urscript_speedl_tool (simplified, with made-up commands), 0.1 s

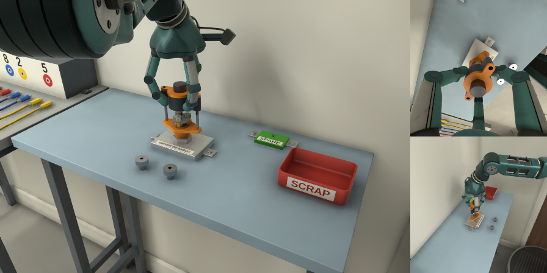R -52 282 608, 0 100 0, -49 0 -87, 44, tips 0 -32 152, 25 15 152, -26 15 152. Base. Camera 393, -1 52 85, 100 1 0

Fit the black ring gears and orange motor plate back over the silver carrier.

speedl(in_tool([0.000, 0.000, 0.000, 0.00, 0.00, 0.00]), a=5)
rq_move(205)
set_thumb([0.000, 0.000, 0.000])
set_index([0.000, 0.000, 0.000])
set_middle([0.000, 0.000, 0.000])
set_base([0.000, 0.000, 0.00])
